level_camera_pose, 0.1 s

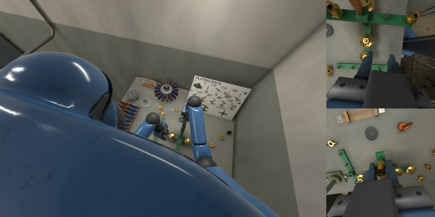R 168 734 316, 0 100 0, 94 0 -34, 25. L 15 748 195, 31 94 -15, -44 0 -90, 39. Base. Camera 1752, 0 88 48, 100 0 0
R542683329500600500594500466025 L504687299531594485456500410039 B500500500

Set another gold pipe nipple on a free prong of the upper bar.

R542687329500600500594500466014
